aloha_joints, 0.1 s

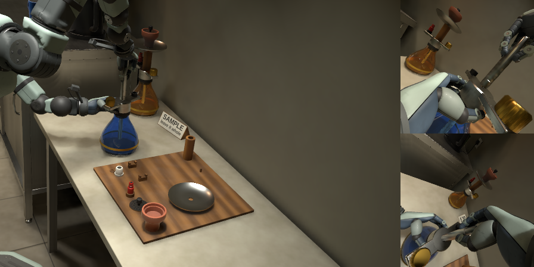R joints 157 13 -5 129 -2 8 -19, 468 -236 272, 0 0 -100, 99 13 0, 10, tips 13 25 104, 20 46 105, 6 49 105, -8 36 47. L joints 62 -3 53 69 -49 21 -16, 468 -234 156, -1 -100 0, -100 1 -1, 50, tips 13 -7 104, 18 -69 105, 4 -69 105, -11 -67 102. Torso joints 726. Base. Camera -751 -937 834, 84 28 -46, 39 -91 15
[1.081, -0.056, 0.923, 1.197, -0.847, 0.370, -0.285, 0.62, 0.013, -0.007, 0.104, 0.018, -0.069, 0.105, 0.004, -0.069, 0.105, -0.011, -0.067, 0.102, 2.746, 0.220, -0.079, 2.248, -0.034, 0.138, -0.339, 0.12, 0.013, 0.025, 0.104, 0.020, 0.046, 0.105, 0.006, 0.049, 0.105, -0.008, 0.036, 0.047, 0.726, 0.000, 0.000, 0.000]

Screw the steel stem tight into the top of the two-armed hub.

[1.080, -0.054, 0.923, 1.198, -0.832, 0.373, -0.279, 0.44, 0.014, -0.043, 0.094, 0.016, -0.050, 0.102, 0.004, -0.057, 0.102, -0.011, -0.062, 0.102, 2.721, 0.103, 0.117, 2.262, 0.344, 0.158, 0.268, 0.00, 0.016, 0.045, 0.097, 0.018, 0.039, 0.102, 0.005, 0.037, 0.100, -0.009, 0.037, 0.047, 0.725, 0.000, 0.000, 0.000]
